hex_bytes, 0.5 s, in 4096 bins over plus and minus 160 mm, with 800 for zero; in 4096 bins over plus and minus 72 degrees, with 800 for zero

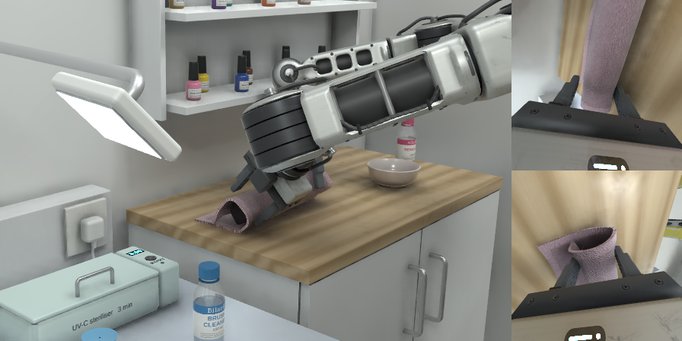R 99 414 1401, 16 94 -30, 75 -31 -59, 61. L -2 407 1261, -46 71 53, 57 70 -44, 62. Base. Camera 1274, 1 27 96, 100 -2 0

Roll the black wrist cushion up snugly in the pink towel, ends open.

7F97EE7F97BB7F68087F17F781E8567FD7FE7FE6EE800800800
